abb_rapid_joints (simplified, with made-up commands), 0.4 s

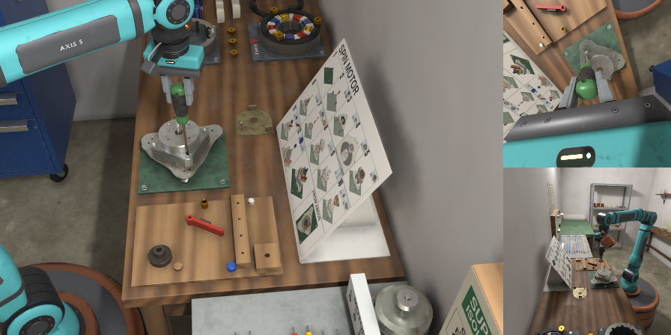R joints -7 -14 104 0 89 -45, 511 57 1041, 0 0 -100, -79 62 0, 31. Camera 233 -841 1801, 30 62 -73, 89 -46 -1
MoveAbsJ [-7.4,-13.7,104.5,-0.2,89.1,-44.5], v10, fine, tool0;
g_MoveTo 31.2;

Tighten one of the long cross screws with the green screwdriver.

MoveAbsJ [-7.1,-13.7,104.6,-0.1,89.1,12.3], v10, fine, tool0;
g_MoveTo 21.6;
